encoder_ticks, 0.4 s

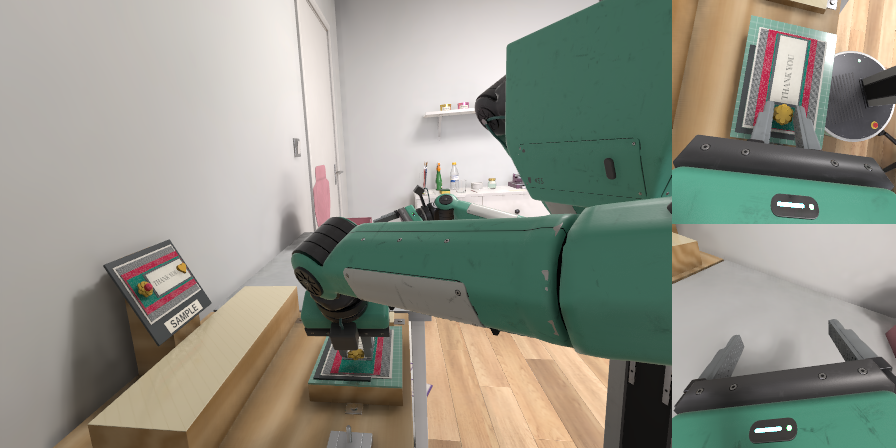R joints -33 -7 60 128 79 -50 101, 288 -539 106, 94 -17 -28, -5 -92 38, 110. L joints 66 33 -87 96 -84 61 -55, 521 20 66, -20 -51 -84, -93 36 1, 26. Torso joints 677. Base. Camera 631 518 354, -18 -97 -19, -98 20 -7
1677,1971,2727,3508,2950,1482,3202,110,2800,2418,1058,3146,1091,2747,1422,26,677,0,0,2048

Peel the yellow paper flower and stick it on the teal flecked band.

1677,1970,2727,3508,2949,1482,3202,110,2790,2420,1055,3135,1088,2742,1407,23,677,0,0,2048
